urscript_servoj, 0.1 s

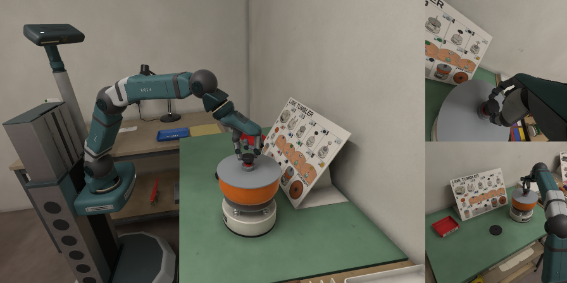R joints 29 26 60 57 0, 636 -297 238, 0 0 -100, 88 -48 0, 11, tips 3 29 124, 27 65 125, 6 45 70. Torso joints 413. Camera 519 -873 575, 3 90 -44, 99 -7 -8
servoj([0.4997, 0.4578, 1.0452, 0.9912, 0.0011])
rq_move(226)
set_thumb([0.003, 0.029, 0.124])
set_index([0.027, 0.065, 0.125])
set_middle([0.006, 0.045, 0.070])
set_torso([0.413])

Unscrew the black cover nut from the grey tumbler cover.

servoj([0.5005, 0.4609, 1.0417, 0.9919, -0.0003])
rq_move(255)
set_thumb([0.002, 0.043, 0.122])
set_index([0.028, 0.054, 0.122])
